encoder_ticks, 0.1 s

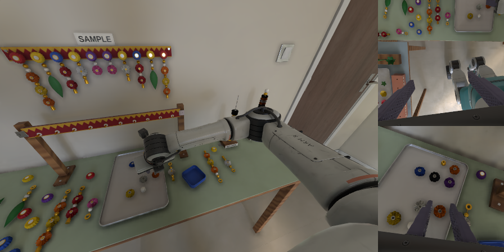R joints 84 25 -96 104 -126 76 -101, 541 -55 55, 50 5 -87, 9 -100 -1, 41. L joints 1 129 44 116 -34 103 -132, 260 267 378, 0 0 -100, 0 -100 0, 128. Torso joints 302. Head -26 33. Camera 150 -38 511, 75 -36 -55, -43 -90 0
3008,2337,959,3230,610,2914,904,41,2060,3510,2548,3362,1656,3226,551,128,302,1757,2428

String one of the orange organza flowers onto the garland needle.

2987,2334,944,3220,584,2896,913,41,2060,3510,2548,3363,1656,3226,551,128,302,1759,2428
